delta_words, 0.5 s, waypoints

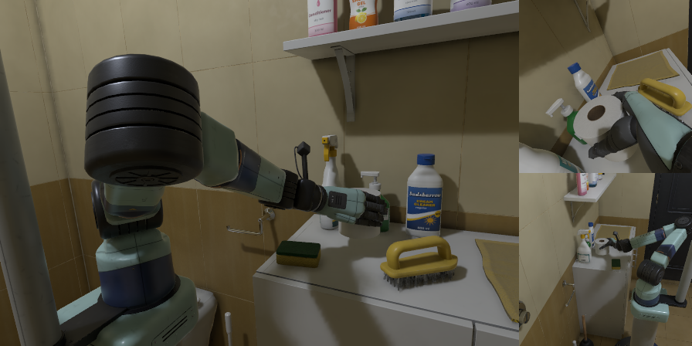R 221 241 724, 43 46 77, 88 -2 -48, 95, tips 15 0 126, 21 111 121, 4 109 123, -13 106 121, -28 107 101. Camera 1148, -1 20 98, 100 6 0

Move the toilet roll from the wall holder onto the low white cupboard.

R right 5 down 44 away 3 tipaway 1 close 15t501513502i500494502m500497500r500497501l500499500
